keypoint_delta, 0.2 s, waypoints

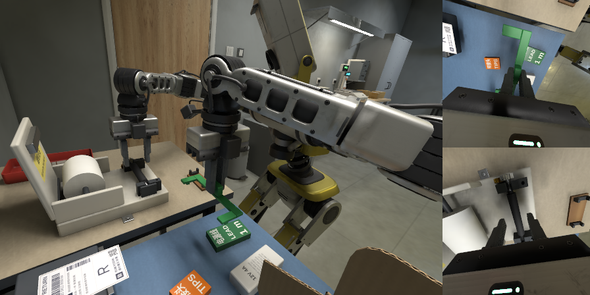R -215 269 518, -1 100 0, 81 1 59, 45. L 6 228 354, 0 100 0, 81 0 59, 13. Base. Camera 365, 3 38 92, 100 -8 0

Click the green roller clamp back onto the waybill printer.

R444459567503501500503499500 L420498570491500492511500507 B500500500
